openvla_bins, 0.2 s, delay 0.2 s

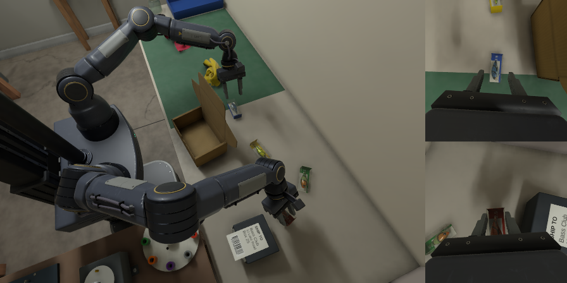R 251 253 705, 41 77 50, -76 59 -28, 39. L 93 -212 931, 17 78 61, -95 30 -11, 54. Base. Camera 820, -4 -47 -88

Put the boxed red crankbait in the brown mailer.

101 100 132 126 115 105 83 128 128 128 128 128 128 126 128 128 128
